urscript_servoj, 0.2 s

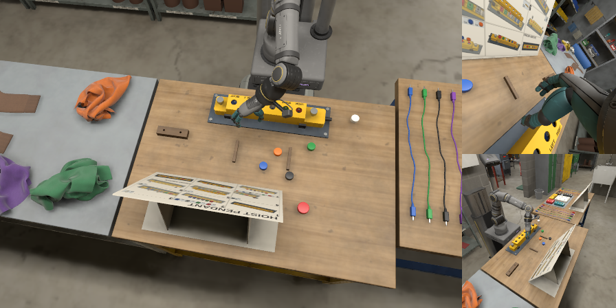R joints 8 7 14 102 -41 69 92, 473 -60 114, 0 0 -100, 33 -95 0, 55, tips 13 5 105, 20 72 105, 5 73 105. Torso joints 389. Base. Camera 956 25 1035, -37 -12 -92, -16 98 -7
servoj([0.1328, 0.1158, 0.2466, 1.7741, -0.7159, 1.1985, 1.5989])
rq_move(81)
set_thumb([0.013, 0.005, 0.105])
set_index([0.020, 0.072, 0.105])
set_middle([0.005, 0.073, 0.105])
set_torso([0.389])
set_base([0.000, 0.000, 0.0000])

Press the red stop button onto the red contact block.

servoj([0.0661, 0.2150, 0.3130, 1.6555, -0.7351, 1.1095, 1.4377])
rq_move(82)
set_base([0.000, 0.000, 0.0006])
